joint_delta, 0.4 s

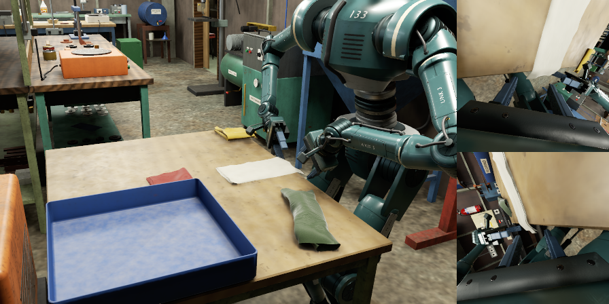R joints -11 72 -57 118 160 -20 -51, 196 -141 10, 20 89 -40, -10 -39 -92, 46. L joints 31 50 -84 130 50 -42 76, 206 16 30, -6 -70 -72, 5 -72 69, 62. Torso joints 435. Base. Camera 873 958 518, -37 -85 -37, -92 40 2

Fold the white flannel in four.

R482472526488444499543500 L485467495464478506502500 B500500500
